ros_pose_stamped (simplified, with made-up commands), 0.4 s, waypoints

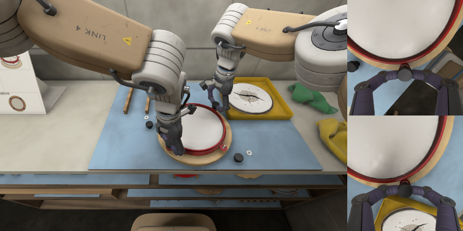R 523 -164 64, 0 0 -100, 93 36 0, 19, tips 0 -18 129, 0 17 130. L 348 12 63, 0 0 -100, -80 -60 0, 19, tips 0 18 129, 0 -18 130. Base. Head 0 49. Camera 109 -1 484, 66 0 -75, 0 -100 0
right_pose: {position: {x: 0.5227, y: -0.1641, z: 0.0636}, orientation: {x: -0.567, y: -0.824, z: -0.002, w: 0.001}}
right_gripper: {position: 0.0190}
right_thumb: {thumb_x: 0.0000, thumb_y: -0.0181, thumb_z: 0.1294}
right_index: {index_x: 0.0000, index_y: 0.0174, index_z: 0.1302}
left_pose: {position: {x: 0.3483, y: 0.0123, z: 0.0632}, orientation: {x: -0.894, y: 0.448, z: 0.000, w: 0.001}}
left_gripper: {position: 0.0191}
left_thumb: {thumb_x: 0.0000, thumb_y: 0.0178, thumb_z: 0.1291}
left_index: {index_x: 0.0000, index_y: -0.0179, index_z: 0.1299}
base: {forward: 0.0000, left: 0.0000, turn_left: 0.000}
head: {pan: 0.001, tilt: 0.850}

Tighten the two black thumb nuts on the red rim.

right_pose: {position: {x: 0.5221, y: -0.1646, z: 0.0659}, orientation: {x: -0.548, y: -0.836, z: -0.002, w: 0.001}}
right_gripper: {position: 0.0280}
right_thumb: {thumb_x: 0.0000, thumb_y: -0.0240, thumb_z: 0.1292}
right_index: {index_x: 0.0000, index_y: 0.0221, index_z: 0.1302}
left_pose: {position: {x: 0.3471, y: 0.0122, z: 0.0643}, orientation: {x: -0.903, y: 0.429, z: 0.000, w: 0.000}}
left_gripper: {position: 0.0280}
left_thumb: {thumb_x: 0.0000, thumb_y: 0.0239, thumb_z: 0.1289}
left_index: {index_x: 0.0000, index_y: -0.0222, index_z: 0.1300}
base: {forward: 0.0000, left: -0.0002, turn_left: 0.000}
head: {pan: 0.003, tilt: 0.851}
